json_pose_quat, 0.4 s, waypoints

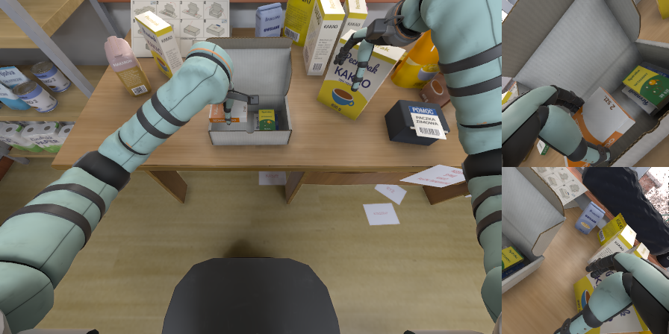R 586 -220 972, -6 10 -99, 99 10 -5, 81, tips 12 -12 103, 18 90 104, 4 90 105. L 565 59 875, 0 0 -100, -100 0 0, 60, tips 13 -4 104, 18 -76 105, 4 -77 105. Base. Head 0 48. Camera 193 -1 1250, 47 0 -88, 0 -100 0
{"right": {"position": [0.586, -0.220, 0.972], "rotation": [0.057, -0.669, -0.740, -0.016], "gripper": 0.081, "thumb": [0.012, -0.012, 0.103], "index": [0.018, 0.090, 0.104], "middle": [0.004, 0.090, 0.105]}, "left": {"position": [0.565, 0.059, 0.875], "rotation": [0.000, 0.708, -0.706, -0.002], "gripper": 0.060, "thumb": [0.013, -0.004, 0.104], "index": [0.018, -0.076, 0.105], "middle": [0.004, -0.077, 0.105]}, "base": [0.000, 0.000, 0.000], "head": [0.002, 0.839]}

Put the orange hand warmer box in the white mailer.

{"right": {"position": [0.587, -0.219, 0.973], "middle": [0.003, 0.091, 0.105]}, "left": {"position": [0.603, 0.046, 0.851], "rotation": [0.000, 0.712, -0.702, -0.001], "gripper": 0.046, "thumb": [0.014, -0.016, 0.104], "index": [0.018, -0.069, 0.105], "middle": [0.004, -0.073, 0.105]}}
